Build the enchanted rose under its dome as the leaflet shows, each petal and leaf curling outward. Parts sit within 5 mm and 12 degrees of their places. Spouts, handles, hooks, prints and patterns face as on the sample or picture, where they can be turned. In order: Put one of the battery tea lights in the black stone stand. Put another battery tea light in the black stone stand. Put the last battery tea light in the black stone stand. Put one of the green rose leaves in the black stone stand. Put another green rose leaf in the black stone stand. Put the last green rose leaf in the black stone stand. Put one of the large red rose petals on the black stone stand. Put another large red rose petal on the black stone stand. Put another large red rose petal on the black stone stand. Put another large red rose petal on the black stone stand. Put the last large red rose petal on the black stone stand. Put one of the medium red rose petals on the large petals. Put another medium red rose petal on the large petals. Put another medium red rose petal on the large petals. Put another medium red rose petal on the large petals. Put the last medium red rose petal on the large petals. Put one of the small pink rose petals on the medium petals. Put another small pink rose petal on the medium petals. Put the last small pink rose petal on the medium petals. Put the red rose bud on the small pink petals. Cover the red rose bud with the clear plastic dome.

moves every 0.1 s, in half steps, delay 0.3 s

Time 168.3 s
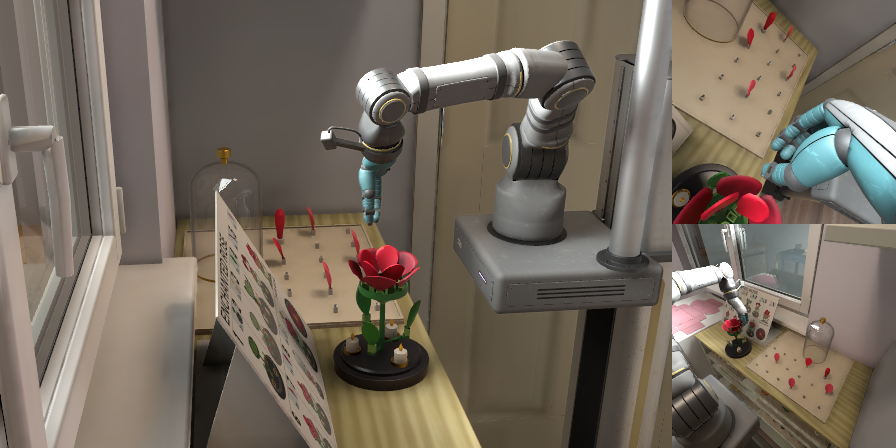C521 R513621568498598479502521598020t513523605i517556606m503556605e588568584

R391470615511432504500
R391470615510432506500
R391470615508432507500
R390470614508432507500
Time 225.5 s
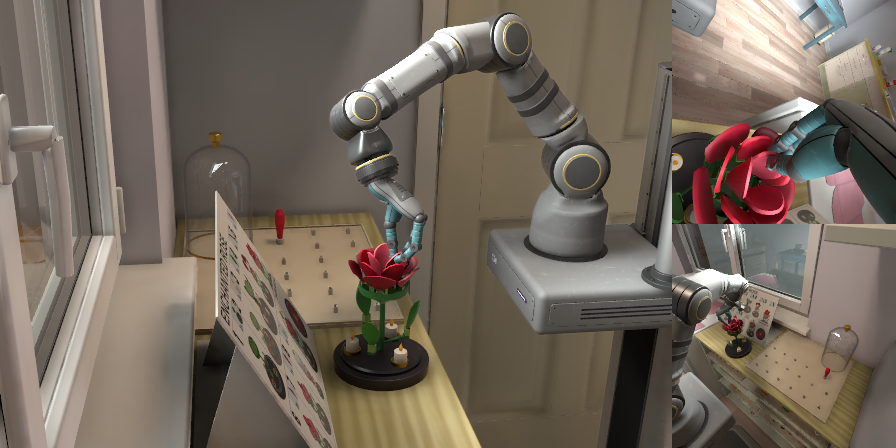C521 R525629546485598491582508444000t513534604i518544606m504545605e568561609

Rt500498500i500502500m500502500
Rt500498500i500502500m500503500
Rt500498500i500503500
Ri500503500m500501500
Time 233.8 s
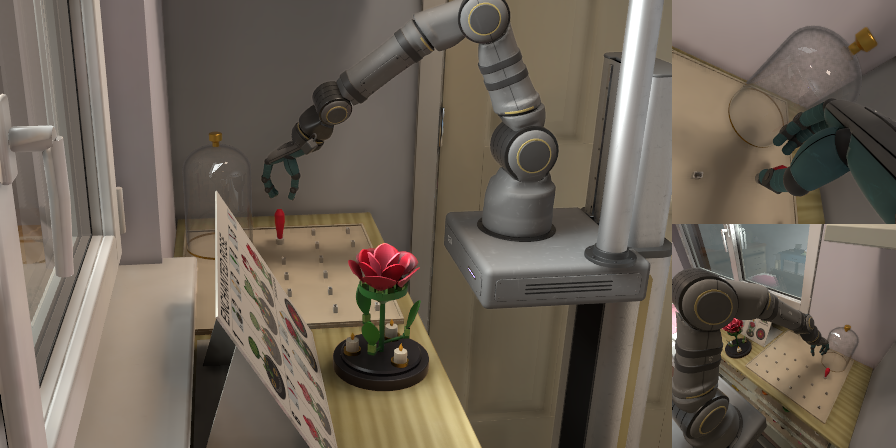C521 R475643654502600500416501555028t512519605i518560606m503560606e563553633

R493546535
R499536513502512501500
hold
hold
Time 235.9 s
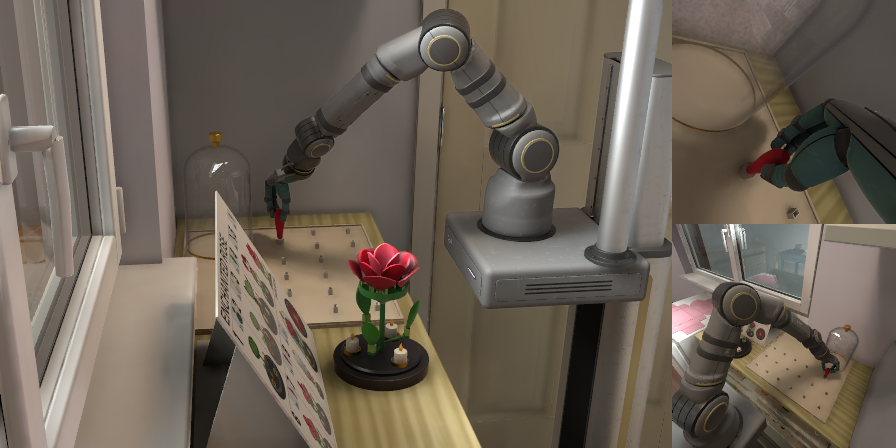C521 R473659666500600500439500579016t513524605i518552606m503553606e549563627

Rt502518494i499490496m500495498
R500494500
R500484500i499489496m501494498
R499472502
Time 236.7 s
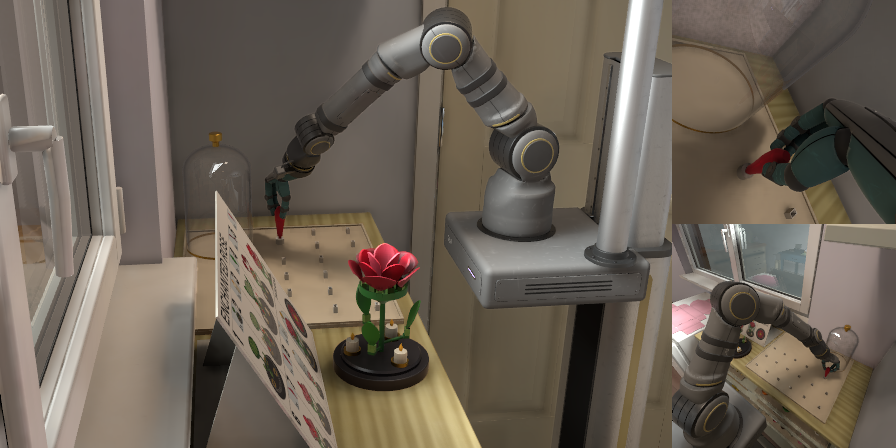C521 R473657666500600500439500579013t513526604i518551605m503552605e550562628

hold
hold
hold
hold
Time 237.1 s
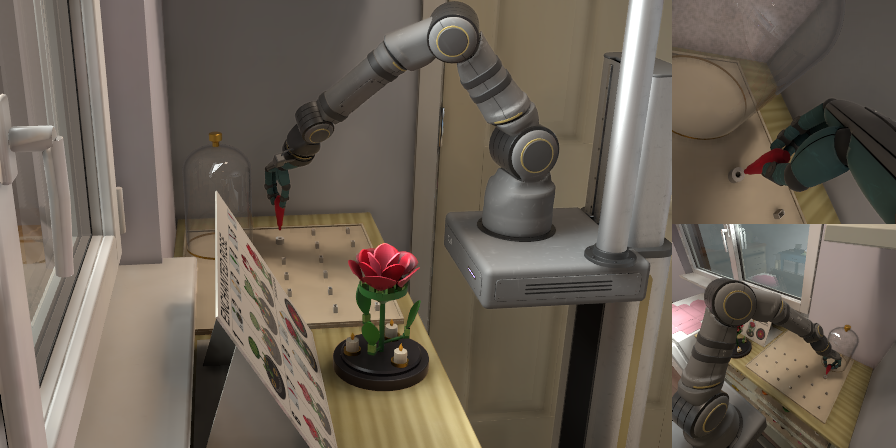C521 R473652666500600500439500579013t513526604i517551605m504552605e553559629

R499492486500490500500
R499486469500480500500
R501472443500462500500
R505462420500448500500
R504450398500434500500
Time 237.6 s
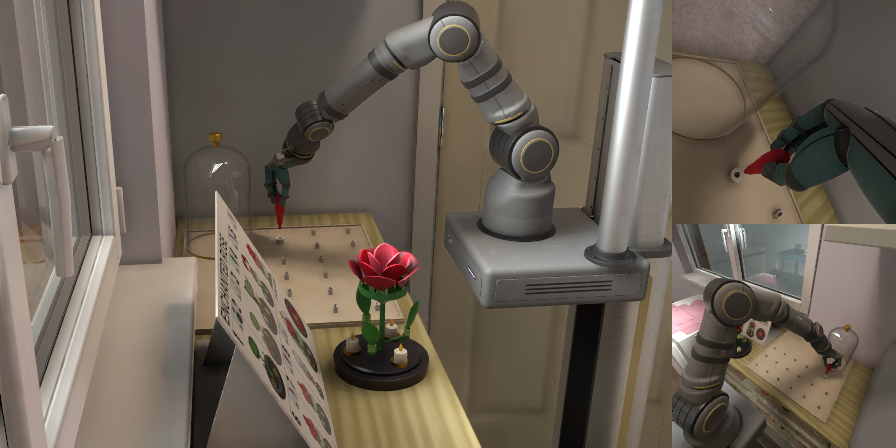C521 R473651666500600500439500579013t513526604i517551605m504552605e553559629

R506446383500424500500
R505442376500418500500
R506440374500416500500
R505438373500416500500
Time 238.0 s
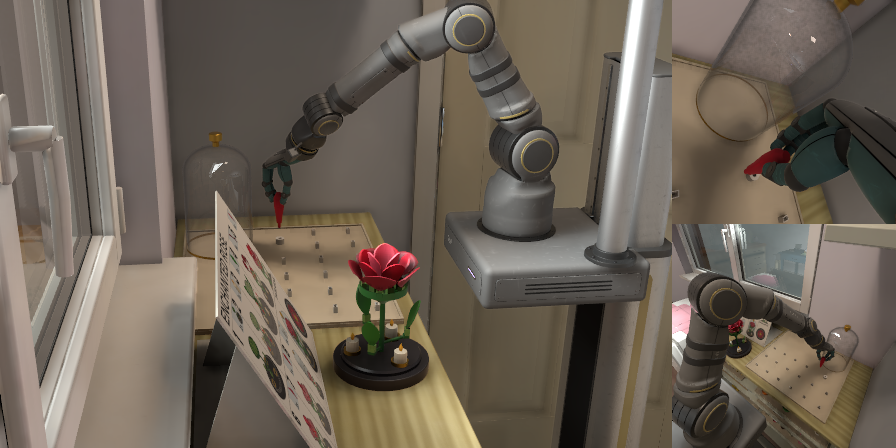C521 R474645652500600500418500557013t513526604i517551605m504552605e563554631

R506440374500416500500
R509440373498416499500
R512442373498416499500
R516442373497416501500
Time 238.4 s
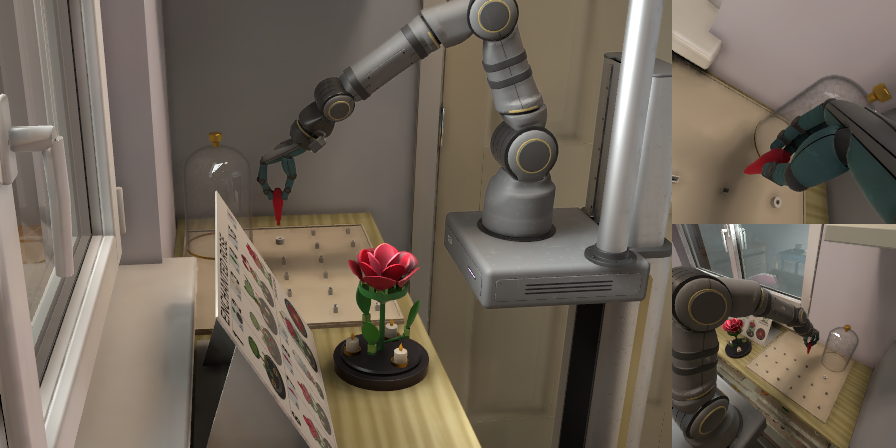C521 R475637634500600501402500519013t513526604i517551605m504552605e569551634

R522444371497416501500
R530444374497416501500
R536444375497416501500
R542446376498416499500
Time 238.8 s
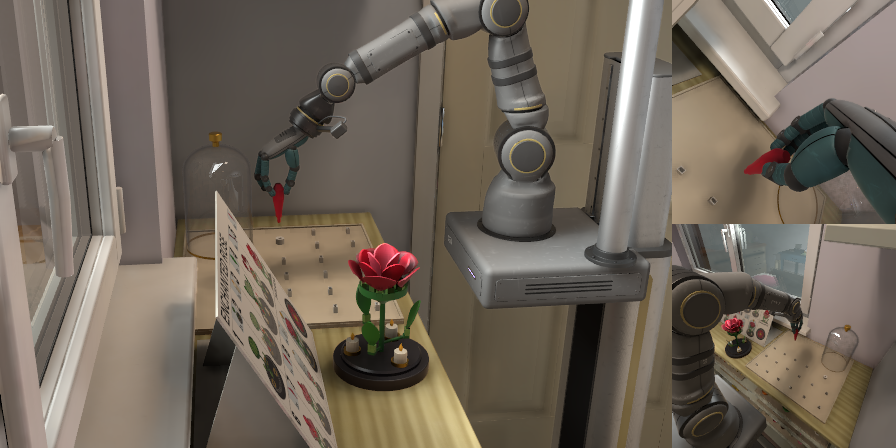C521 R477627614500600501404500473013t513526604i517551605m504552605e572550635

R550450379498416499500
R559452379498416499500
R569454381497416498500
R580456382497416498500
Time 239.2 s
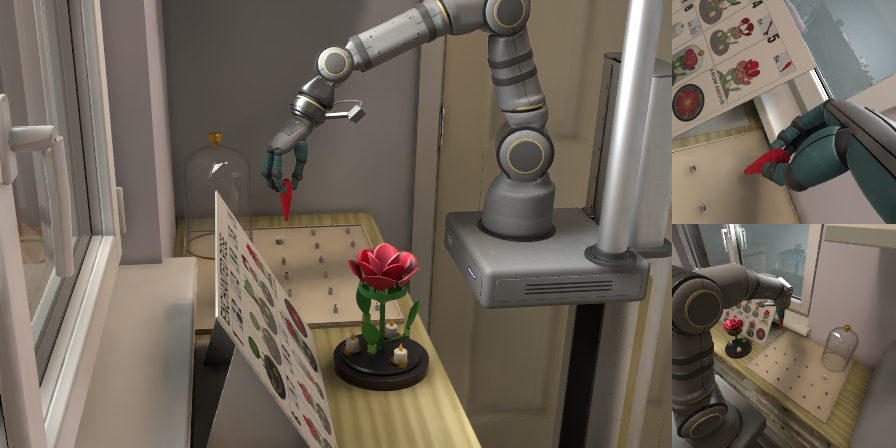C521 R482618594499600501426499433013t513526604i517551605m504552605e572550634

R590458386498416499500
R602462388498418499500
R612470396498422499500t500516495
R615494405498428499500
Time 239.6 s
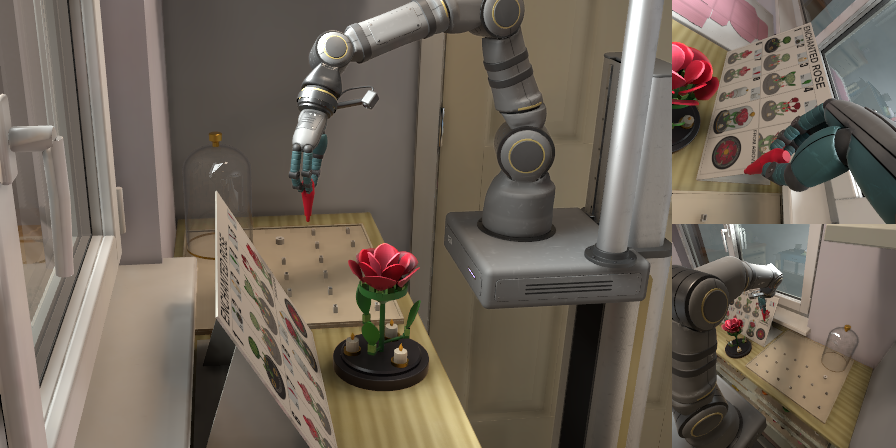C521 R495610572499600499471499404013t513526604i517551605m504552605e568551632

R609522416498436499500
R581562441498454499500
R548588465498472499500
R520590489
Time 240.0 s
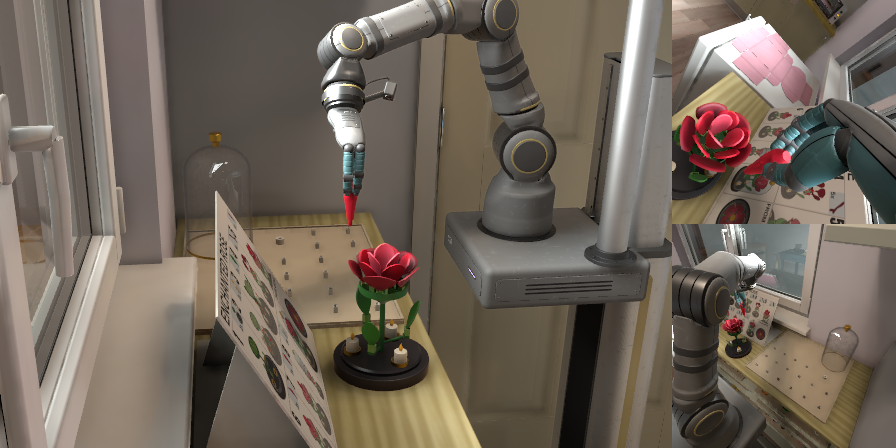C521 R513606554500600499514499401013t512526604i517551605m504552605e566552629

R508572498500496500500
R502542501
hold
hold
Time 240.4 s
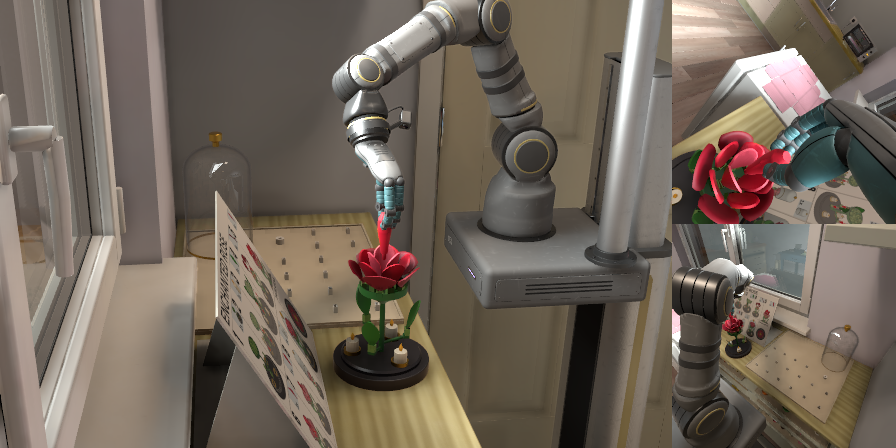C521 R521618548500600498530498405013t512526604i517551605m504552605e563554628

Rt502516495i500490497
hold
hold
hold
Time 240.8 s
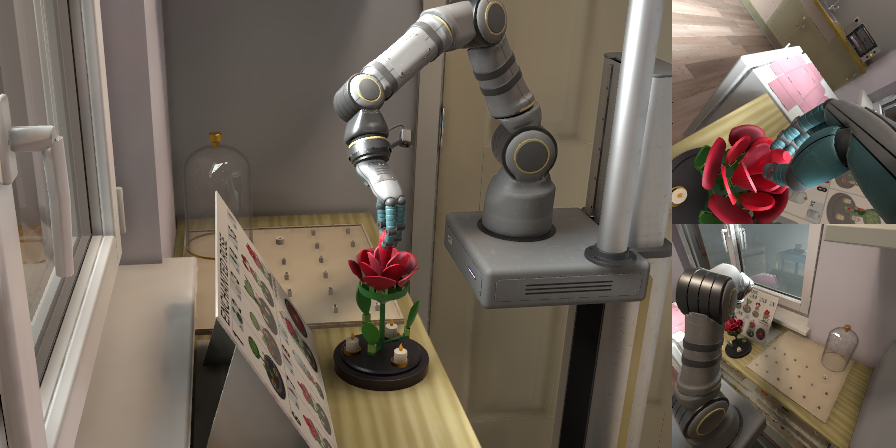C521 R521623548500600499530499405013t512526604i518551605m504552605e561554628

R498502503
R496506502e492504507
R496510502
R496510502
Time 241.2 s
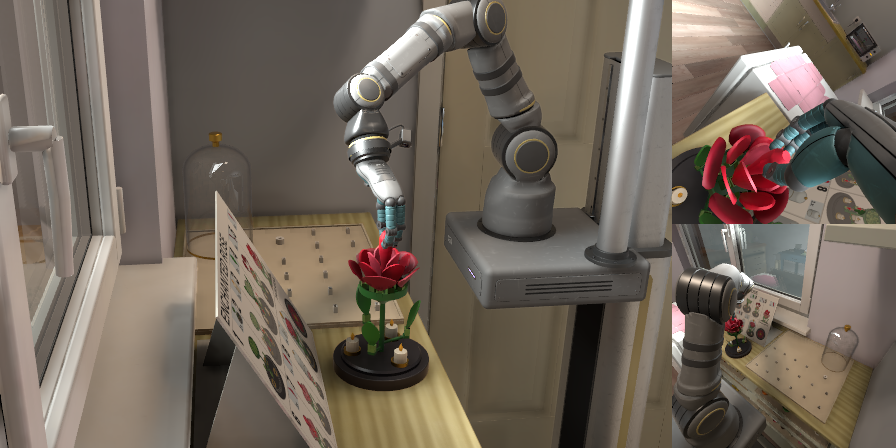C521 R521623548500600499530499405013t512526604i519551606m504552605e561554628

R498512503
R499512502498500499500
R499514502t503516494
R499514502
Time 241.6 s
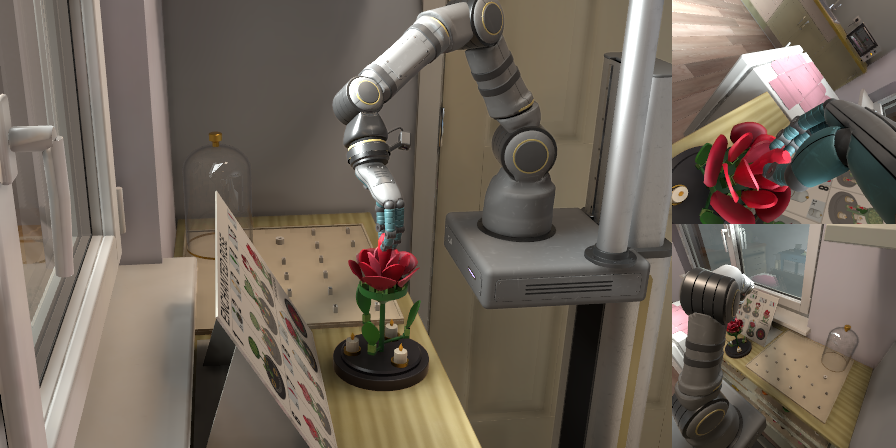C521 R521624548500600499530499405013t512526604i519551606m504552605e560555629

R499518502
R499520502
hold
hold
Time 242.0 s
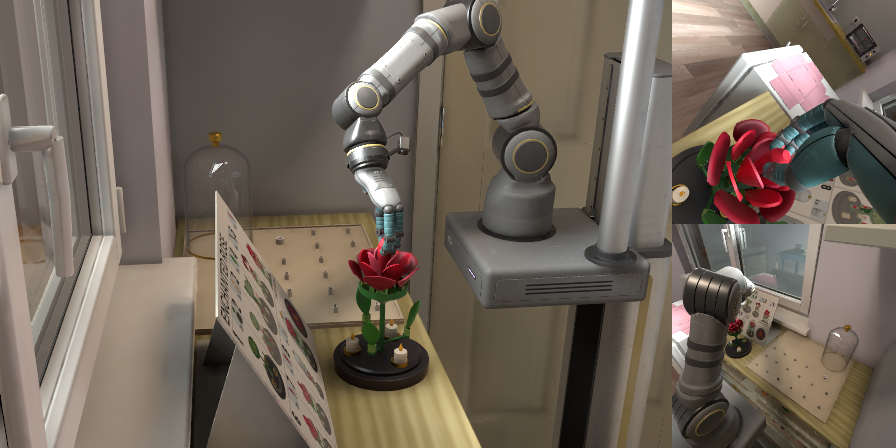C521 R521626548501600498530498405013t513526604i519551606m504552605e559555629

hold
hold
hold
R501504503t502513496i499492497m500495498
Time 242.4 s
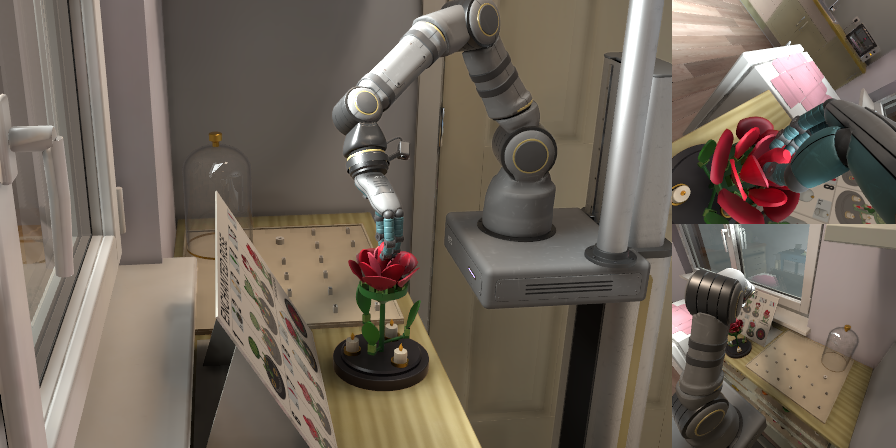C521 R521628548500600498530498405012t513526604i519551606m504552605e559556629

R501500503t501505499i500497499m500498499
R501498503t500499500i500501500m500501500
R502498501t500499500i500501500m500501500
R502498501t500499500i500502500m500502500
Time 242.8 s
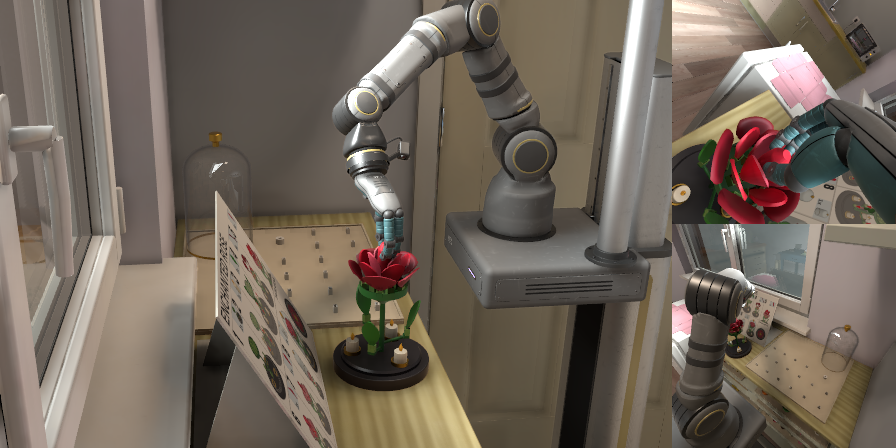C521 R521628549500600498530498405013t513526604i519551606m504552605e559556629

R502494501t500498500i500502500m500502500
R501478503t500498500i500502500m500503500
R498460503500502500500t500498500i500502500
R486436515500508500500t500499500i500503500
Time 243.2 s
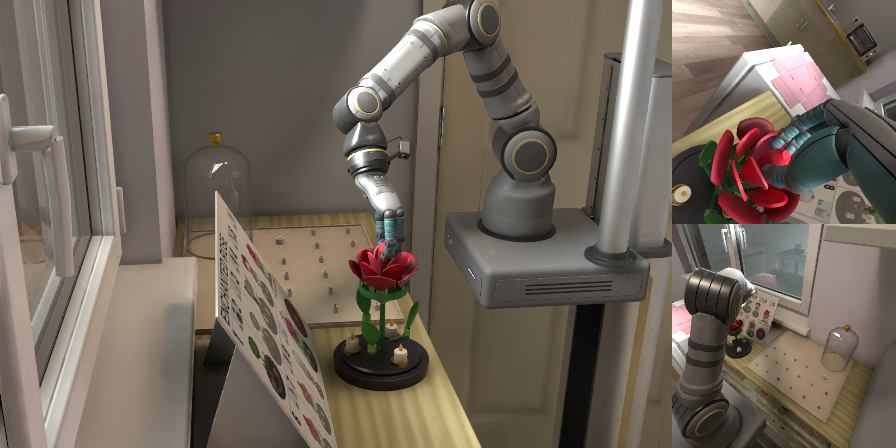C521 R521628549501600498530498405017t513524604i519553606m504554605e559556629

R472422532500516500500t500499500i499504500m500502500
R444432565500534500500t500493500i499508500m500507500
R420454597500550500500m500506500
R401474618500564500500
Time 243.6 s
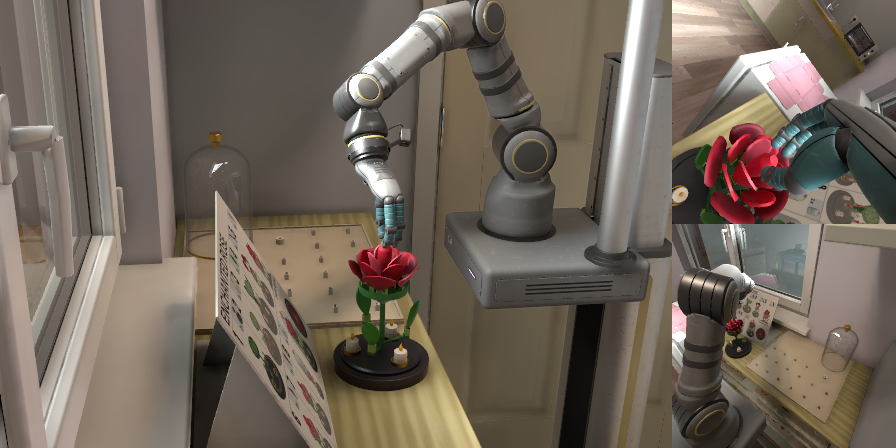C521 R520621549500600498528498404022t512522604i519556606m504557605e561554629

R395484629501568498500
R393486632501570498500
R396486634501572498500
R397486637502572501500
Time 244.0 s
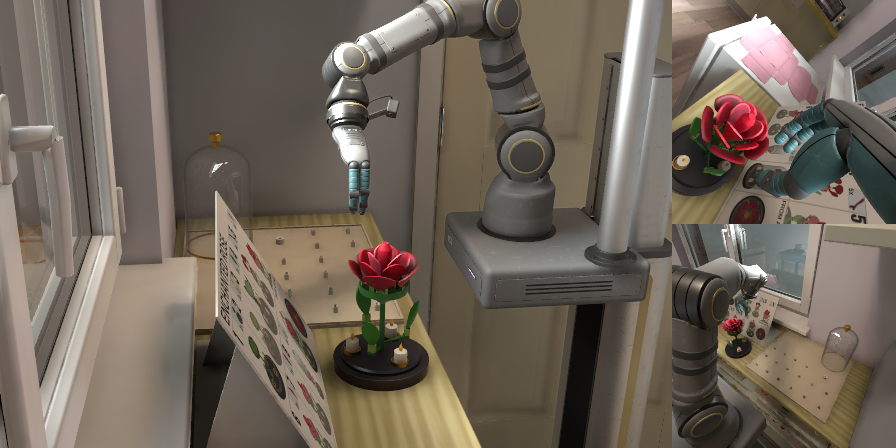C521 R506613567500600498496498400035t512516604i518563606m503563605e569551633

R400486636502572501500
R400486636502572501500
R402486637500574500500
R402486640500574500500
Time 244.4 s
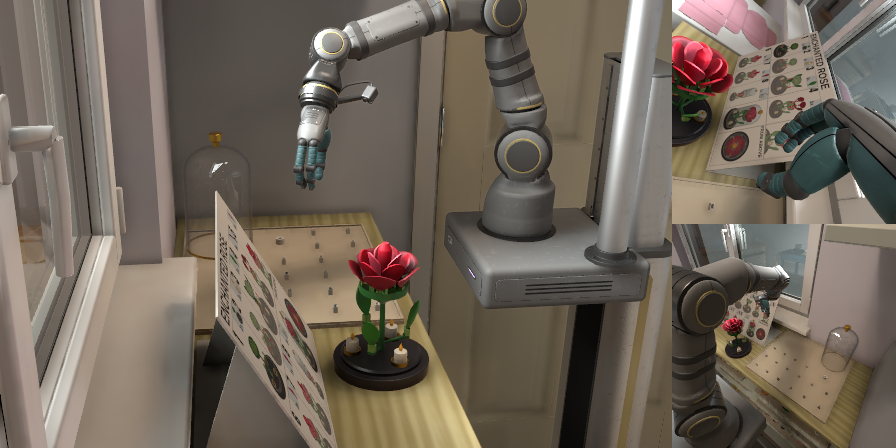C521 R491611585500600498462499408035t512516604i518563606m503563605e571550635

R406486642502574501500
R409484641503574499500
R410484642503576499500
R410484642500576500500
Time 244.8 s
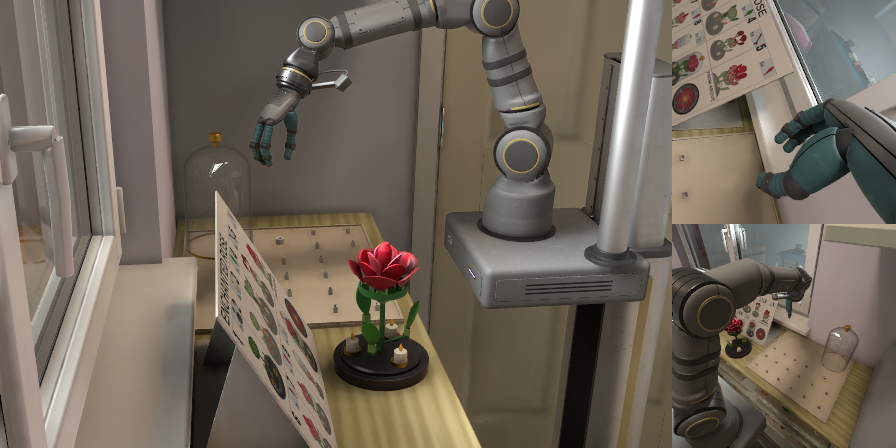C521 R475609608500600499428499431035t512516604i518563606m503563605e569551638

R412486643500576500500
R414486644502576501500
R416488643503576499500
R424494634503570499500
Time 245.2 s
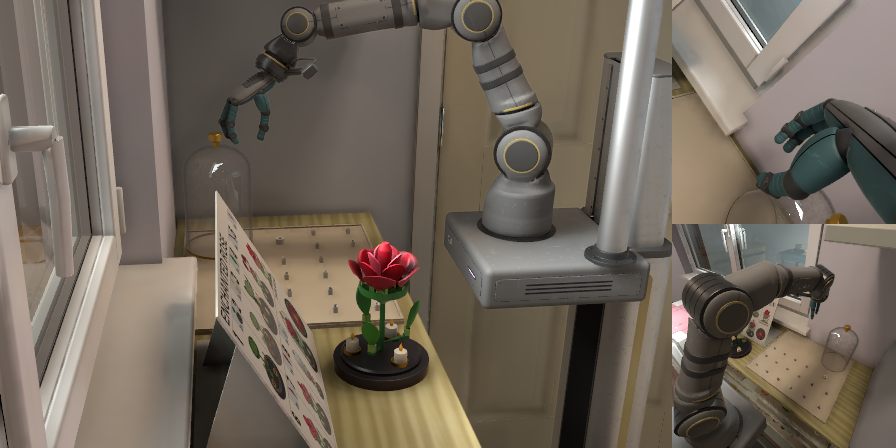C521 R460606631500600499406500467035t512516604i518563606m503563605e563554641

R433504619502562501500
R455522581502542501500
R475534543502524501500
R492532514
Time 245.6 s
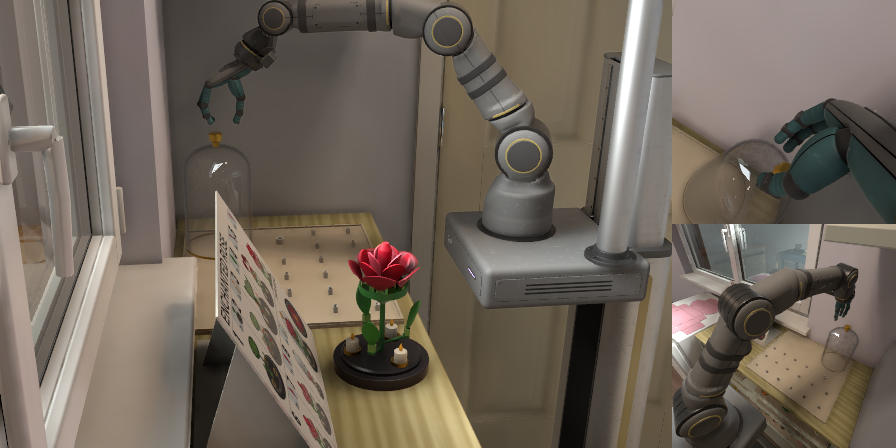C521 R447605654501600499400501507035t512516604i518563606m503563605e552560643

hold
hold
hold
hold
